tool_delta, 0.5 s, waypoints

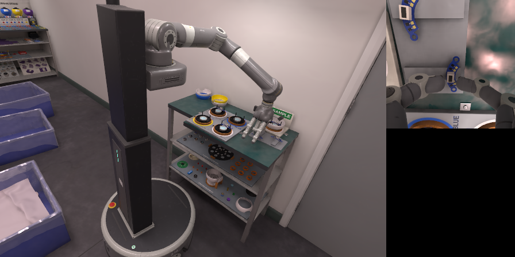R 440 643 1039, 0 100 0, -68 0 -74, 16, tips 0 -21 158, 30 124 157, 0 19 160, -30 124 157. Base. Camera 674, 5 53 85, 100 -9 0

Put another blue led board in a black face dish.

R499500509500500500499t500500500i500499500m500500500r500500501 B500500500
